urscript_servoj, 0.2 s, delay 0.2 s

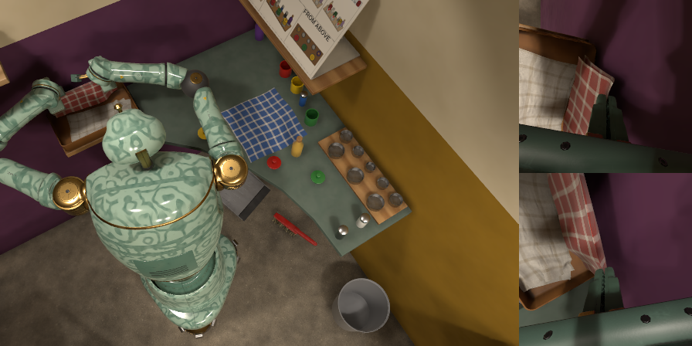R joints 119 -8 -81 76 -143 102 -58, 582 148 168, 54 19 -82, 77 28 58, 2. L joints 112 64 -68 127 121 -132 34, 521 319 170, 54 20 -82, 77 28 58, 2. Torso joints 182. Base. Camera -434 -187 1451, 39 -10 -91, -18 -98 3
servoj([2.0836, -0.1324, -1.4123, 1.3181, -2.4883, 1.7836, -1.0126]) # right
rq_move(251) # right
servoj([1.9461, 1.1232, -1.1804, 2.2200, 2.1101, -2.3021, 0.5972]) # left
rq_move(251) # left
set_torso([0.182])
set_base([0.000, 0.000, 0.0000])

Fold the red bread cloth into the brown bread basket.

servoj([2.0858, -0.1234, -1.4485, 1.3417, -2.4779, 1.7435, -0.9695]) # right
rq_move(253) # right
servoj([1.9110, 1.1306, -1.1751, 2.2413, 2.0570, -2.2757, 0.5900]) # left
rq_move(253) # left
set_base([0.000, 0.000, -0.0002])
